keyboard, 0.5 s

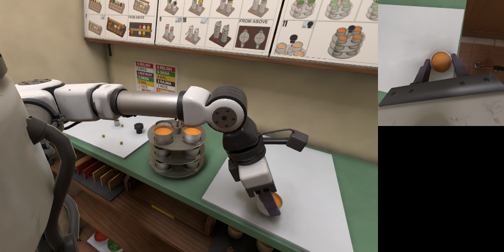R 185 304 262, 52 85 -8, -16 0 -99, 50. Camera 364, 2 48 88, 100 -5 0

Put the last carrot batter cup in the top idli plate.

> a85 r60 w33 q5 x11
